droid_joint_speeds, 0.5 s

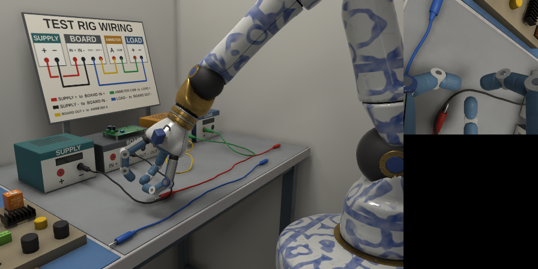R joints -27 10 2 126 54 25 -23, 422 298 55, 24 52 -82, 96 3 30, 27, tips 0 -22 132, 18 11 133, -19 11 132. Torso joints 432. Base. Camera -138 631 323, 72 -65 -25, -67 -74 0

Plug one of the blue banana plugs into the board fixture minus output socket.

[-0.17, 0.10, 0.02, -0.09, -0.09, 0.36, -0.51, 0.81, 0.000, 0.000, 0.000, 0.000, 0.000, 0.000, 0.000, 0.000, 0.000, -0.001, 0.000, 0.000, 0.000]
